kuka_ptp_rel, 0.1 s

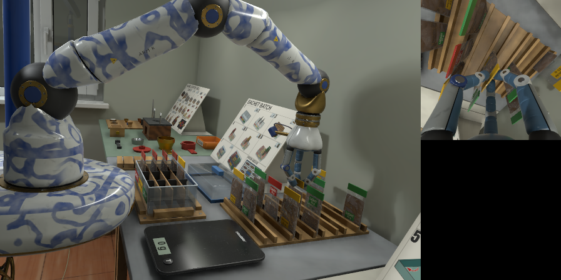R joints 1 52 24 68 -20 62 8, 644 146 108, 1 1 -100, 97 26 1, 8, tips 0 -12 146, 11 6 146, -10 6 146. Torso joints 513. Base. Camera 316 -609 367, 11 97 -21, 99 -10 9

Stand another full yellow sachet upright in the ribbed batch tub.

GRIP(3.2)
